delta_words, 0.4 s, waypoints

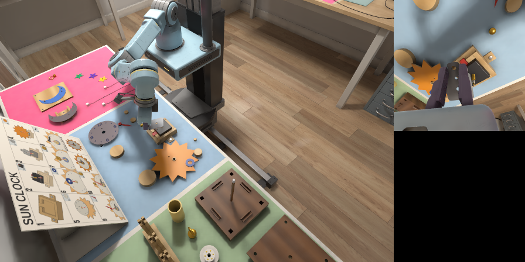R -225 634 549, -19 97 -14, -12 12 98, 19. Base. Camera 1525, -5 79 62, 100 6 0

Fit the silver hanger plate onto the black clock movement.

R right 2 away 3 ccw 3 tipleft 1 close 7 B500500500
